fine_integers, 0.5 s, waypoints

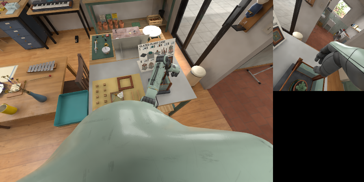R 561 -450 198, 2 -6 -100, -14 -99 5, 18, tips 19 38 149, 31 75 150, 8 75 150, -13 49 80. Camera 92 -15 934, 45 -11 -89, -23 -97 0
56079,-44978,19764,30781,-2230,354,1803,1945,3753,14865,3091,7459,14999,791,7473,14974,-1331,4851,7953

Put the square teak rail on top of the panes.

56080,-44988,19848,30790,-2243,319,3530,1943,1690,15127,2812,9840,15311,691,5916,13223,-1329,4851,7965
